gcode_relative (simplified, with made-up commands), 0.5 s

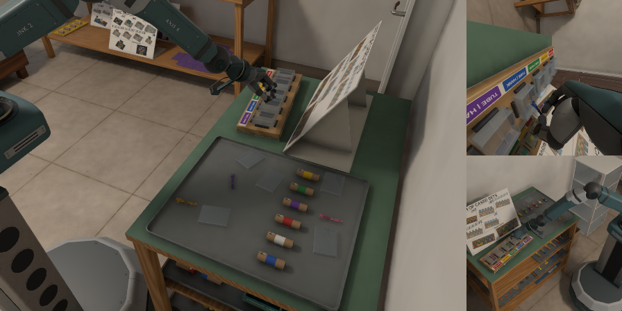R 587 -530 80, 0 -75 -66, 100 5 -6, 2, tips 18 34 107, 19 57 108, 7 45 66. Base. Camera -308 -801 694, 67 31 -68, 42 -91 0

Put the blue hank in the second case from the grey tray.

G91 G1 X1.5 Y2.1 Z-21.2 A1.4 B0.8 C0.1 S0.0
